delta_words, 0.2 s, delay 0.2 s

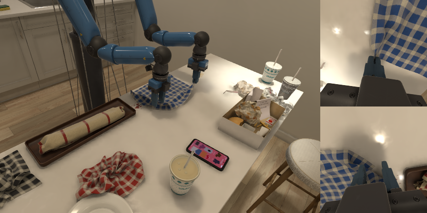R 42 579 756, 1 100 -4, -68 -2 -73, 36. L 247 579 969, 6 100 -6, -84 9 54, 3. Base. Camera 1560, 6 63 78, 100 -9 0

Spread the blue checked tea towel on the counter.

R left 2 down 2 away 2 tipaway 1 cw 16 L right 0 tipaway 0 open 1 B500500500
